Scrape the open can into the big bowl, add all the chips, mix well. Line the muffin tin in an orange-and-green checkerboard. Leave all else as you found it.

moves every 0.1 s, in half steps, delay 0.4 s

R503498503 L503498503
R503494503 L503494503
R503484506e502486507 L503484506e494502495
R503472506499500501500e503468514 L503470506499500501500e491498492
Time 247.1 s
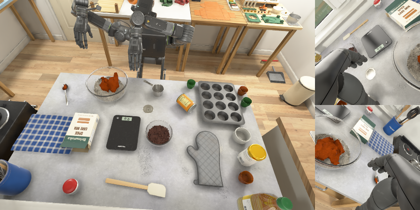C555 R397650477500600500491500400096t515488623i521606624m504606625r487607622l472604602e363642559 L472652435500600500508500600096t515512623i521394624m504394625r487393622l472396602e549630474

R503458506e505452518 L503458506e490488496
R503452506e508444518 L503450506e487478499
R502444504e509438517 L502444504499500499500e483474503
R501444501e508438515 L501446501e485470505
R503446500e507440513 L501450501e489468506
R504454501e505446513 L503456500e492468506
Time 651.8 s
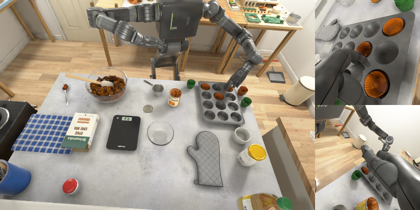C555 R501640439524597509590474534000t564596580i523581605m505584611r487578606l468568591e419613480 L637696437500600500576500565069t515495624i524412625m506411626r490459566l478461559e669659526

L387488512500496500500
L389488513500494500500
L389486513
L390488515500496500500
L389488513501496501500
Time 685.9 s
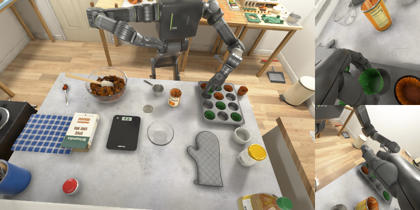C555 R500640439524597509590474534000t564596580i523581605m505584611r487578606l468568591e419613480 L594696421500600501576499565053t515487624i524419626m506419625r490459560l479460554e650669500

L501500501
hold
hold
Lt501495500m500502500r500499499l500500499
Lt500498500i500501500m500501500
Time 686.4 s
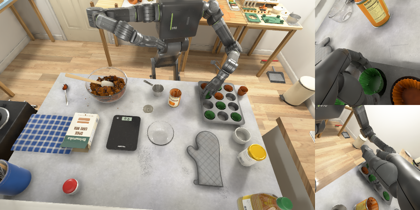C555 R500640439524597509590474534000t564596580i523581605m505584611r487578606l468568591e419613480 L594703420500600500576500565053t515487624i524419626m506419625r490459560l479460554e648671501

Lt500501500i500499500m500499500r500501500l500500501
Lt500501500m500499500r500501501l500500501
Lt500502500i500498500m500498500
Lt500503500i500497500m500497500
Lt500505500i500495500m500495500
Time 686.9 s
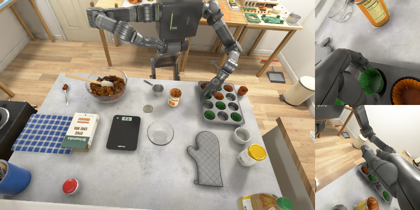C555 R500640439524597509590474534000t564596580i523581605m505584611r487578606l468568591e419613480 L594703420500600500576500565054t515488624i524419626m506419625r490459559l478460554e648671501

Lt500506500i500494500m500494500r500500502l501501502
Lm500496500r500500504l501501503
Lr500500504l501501503
Ll500500502
Lr500500502l500500502
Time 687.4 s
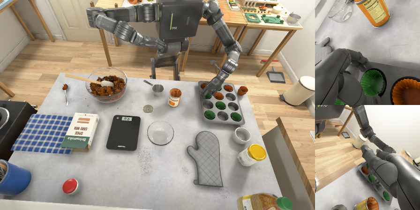C555 R500640439524597509590474534000t564596580i523581605m505584611r487578606l468568591e419613480 L594703420500600500576500565065t515493624i524413626m506413625r490460560l478460555e648671501

L503494503r500500502
L504476504
L510456510
L533460529
L560476553
L578494568
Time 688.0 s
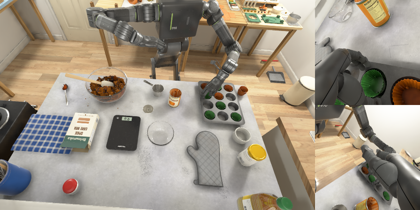C555 R500640439524597509590474534000t564596580i523581605m505584611r487578606l468568591e419613480 L594703420500600500576500565069t515495624i524411626m506412625r490460566l479461559e649671501

L581498571
L574506564
L561516552
L538526533
L516534515
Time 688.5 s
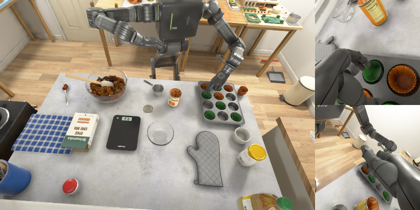C555 R500640439524597509590474534000t564596580i523581605m505584611r487578606l468568591e419613480 L606697430500600500576500566069t515495624i524411626m506411625r490460566l479461559e660668513

L501524501
hold
L500500500
hold
hold
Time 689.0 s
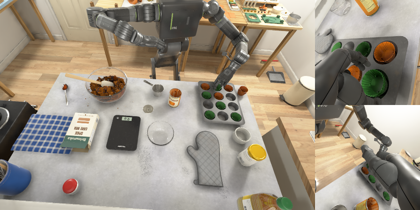C555 R501640439524597509590474534000t564596580i523581605m505584611r487578606l468568591e419613480 L616702439500600500576500565069t515495624i524411626m506412625r490460566l479461559e664667523

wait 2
Lt500494500i500504500m500505500
Li500510500m500510500
Lt500494500m500505500
Lt500495500i500504500m500505500
Lt500496500i500502500
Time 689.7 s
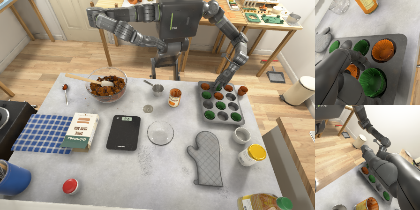C555 R501640439524597509590474534000t564596580i523581605m505584611r487578606l468568591e419613480 L616703439500600500576500565067t515494624i524412626m506412625r490460566l479461559e664667523

Lt500498500i499502500m500502500
Lt500495500i499504500m500502500r500500497l500500498
hold
Lt500494500i500504500m500503500r500500497l501500497
Li500505499m500503499r500500497
Ll501499498
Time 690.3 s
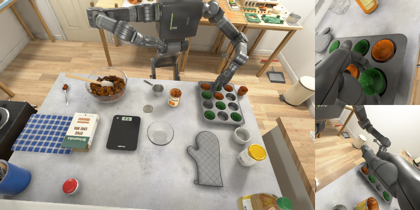C555 R501640439524597509590474534000t564596580i523581605m505584611r487578606l468568591e419613480 L616703439500600500576500565054t515489624i524420626m506420625r490460565l479461559e664667523

Li500504499r500499498l500499498
L500492503
L500480503
L503462500t501493500m500502500r499499498l500499499
L507446493
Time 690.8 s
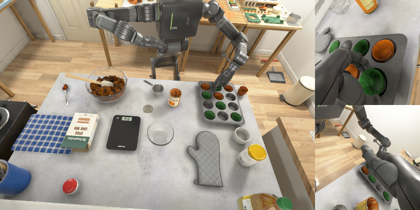C555 R501640439524597509590474534000t564596580i523581605m505584611r487578606l468568591e419613480 L616703439500600500576500565053t515489624i524421625m506421625r491459561l479460555e664667523

L522448477
L548466449
L569488427
L578496417
L573508426
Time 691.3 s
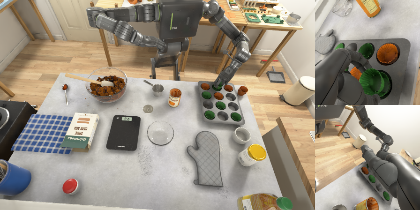C555 R501640439524597509590474534000t564596580i523581605m505584611r487578606l468568591e419613480 L618694437500600500576500565053t515489625i524421625m506421625r490458559l478459554e665664520

L554524446
L532542469
L514550488
L504544498
L499526501
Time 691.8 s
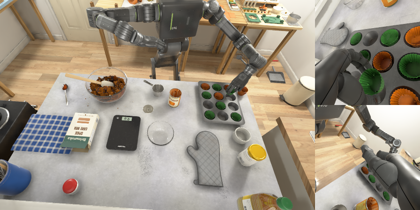C555 R501640439524597509590474534000t564596580i523581605m505584611r487578606l468568591e419613480 L634695419499600501576500565053t515489625i524421625m506421625r490458559l478459554e660662508

hold
hold
hold
hold
Lt500497500i500502500m500501500
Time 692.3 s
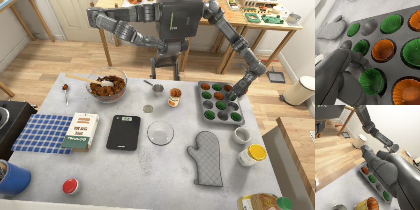C555 R501640439524597509590474534000t564596580i523581605m505584611r487578606l468568591e419613480 L636703417500600500576500565053t515489625i524421625m506421625r490458559l478459554e658664507

Lt500501500i500501500m500501500
Li500499500m500499500
Lt500501500i500498500m500498500
L500498503t500502500i500497500m500497500
Lt500503500i500497500m500497500
Lt500506500i500492500m500492500r500500502l500500502
Lt500504500r500501505
Lt500502500l501502503
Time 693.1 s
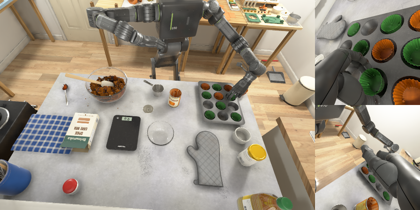C555 R501640439524597509590474534000t564596580i523581605m505584611r487578606l468568591e419613480 L636703417500600500576500565057t515491625i524419625m506419625r490458559l478459554e658664507

Li499499500m500499500r500502503l501502503
Lr500500502l501501503
Lr500500502l500500502
Ll500500502
Lr500500501
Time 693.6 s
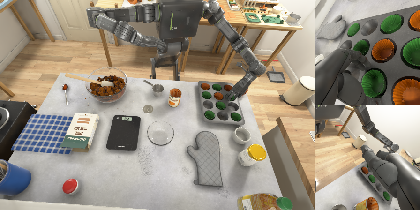C555 R501640439524597509590474534000t564596580i523581605m505584611r487578606l468568591e419613480 L636703417500600500576500565069t515495625i524411625m506411625r490460564l479461557e658664507

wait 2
L500478503
L500456503
L504430504500498500500
L513418510500494500500
L540428524500482500500e533468529
L566452541500468500500
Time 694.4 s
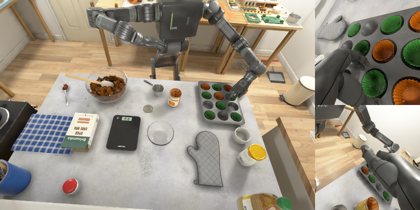C555 R501640439524597509590474534000t564596580i523581605m505584611r487578606l468568591e419613480 L636700417500600500576500565069t515495625i523411625m506411625r490460566l479461560e659663507

L585470550500458500500
L588476553499456501500
L591478553500458500500
L581480549500462500500
L552486532500474500500
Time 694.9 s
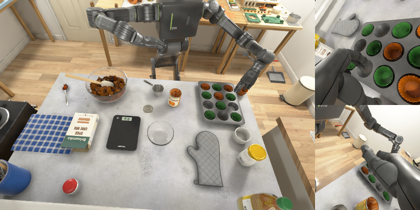C555 R501640439524597509590474534000t564596580i523581605m505584611r487578606l468568591e419613480 L647685424500600500562500579069t515495625i523411625m506411625r490460566l479461560e667657515

L520492514
hold
hold
hold
hold
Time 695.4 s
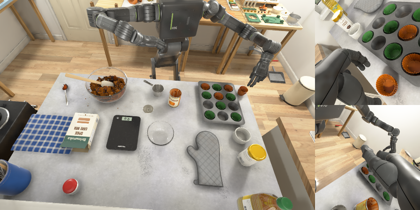C555 R501640440524597509590474534000t564596580i523581605m505584611r487578606l468568591e419613480 L663682433500600500539500592069t515495625i523411625m506411625r490460566l479461560e673652529

hold
L494528500500482500500t500503500i500496500m500496500
L490560496500466500500
L489584498500466500500
L491582497500478500500
L496568499
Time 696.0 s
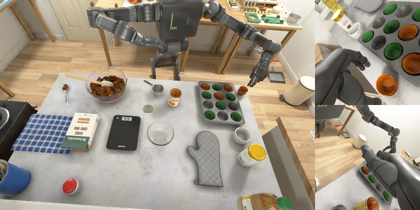C555 R501640439524597509590474534000t564596580i523581605m505584611r487578606l468568591e419613480 L663682433500600500539500592069t515496625i523411625m506411625r490460566l479461560e673653529

L500552500
L500542500
L500540503
L499524501
hold
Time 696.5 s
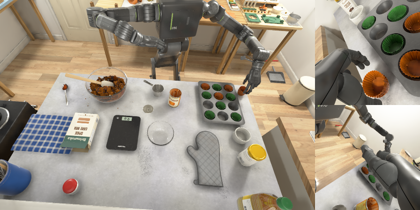C555 R501640439524597509590474534000t564596580i523581605m505584611r487578606l468568591e419613480 L661700432500600500519500598076t515498625i524408625m506408625r490460566l479461560e671659532

hold
hold
hold
Lt500501500i500501500m500501500
Lt500495500i500507500m500506500
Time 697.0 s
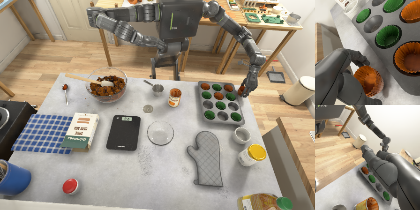C555 R501640439524597509590474534000t564596580i523581605m505584611r487578606l468568591e419613480 L661707432500600500520500598076t515498625i524408625m506408625r490460566l479461560e670661532

Lt500490500i500512500m500512500
Lt500490500i500512500m500512500
Lt500490500i500505500m500505500
Lt500498500i500504500m500505500
Li500501500m500502500
Lt500498500i500503500m500504500r500500497l500500498
Lt500496500m500502500l501500497
Lt500494499i500503500m500503499r500500497
